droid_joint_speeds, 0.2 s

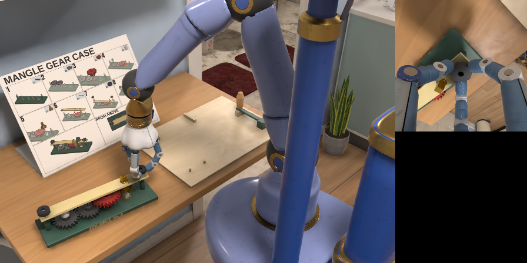R joints -7 16 23 124 -11 37 -151, 398 176 85, 6 4 -100, -99 -14 -7, 24, tips 0 -20 145, 18 10 145, -17 10 146. Torso joints 531. Base. Camera -393 658 843, 62 -53 -58, -66 -75 -1

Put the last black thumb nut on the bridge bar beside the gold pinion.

[-0.37, 0.01, -0.41, -0.08, 0.20, 0.08, 1.98, 0.94, 0.000, 0.000, 0.000, 0.000, 0.000, 0.000, 0.000, 0.000, 0.000, 0.000, 0.000, 0.000, 0.00]
